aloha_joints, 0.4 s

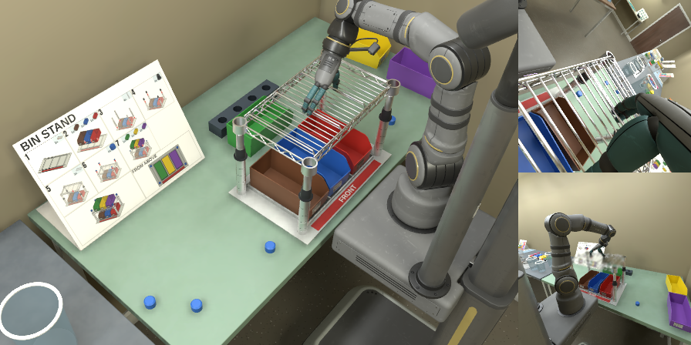R joints 39 -4 22 110 36 88 -126, 362 13 268, 12 0 -99, -18 98 -2, 81, tips 24 -15 98, 11 97 98, -2 94 101. Torso joints 580. Base. Camera -201 884 1146, 44 -51 -74, -75 -66 1
[0.678, -0.069, 0.382, 1.926, 0.624, 1.527, -2.203, 1.00, 0.024, -0.015, 0.098, 0.011, 0.097, 0.098, -0.002, 0.094, 0.101, 0.580, 0.000, 0.000, 0.000]

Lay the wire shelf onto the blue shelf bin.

[0.675, -0.054, 0.383, 1.940, 0.618, 1.506, -2.210, 1.00, 0.013, 0.005, 0.098, 0.013, 0.079, 0.104, 0.006, 0.037, 0.062, 0.580, 0.000, 0.000, 0.000]
